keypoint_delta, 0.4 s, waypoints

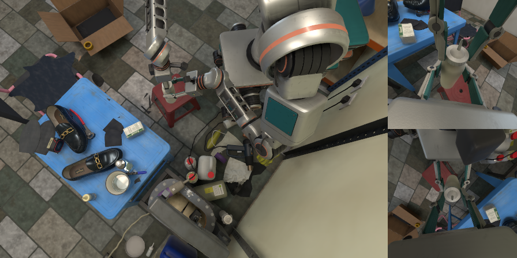R -126 947 437, 0 100 0, 16 0 -99, 46. L -127 1013 437, -84 53 5, 6 0 100, 56. Camera 1550, 0 97 23, 100 0 0

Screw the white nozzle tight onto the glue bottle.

R500500501552500471449499525 L501500500498500490500499509
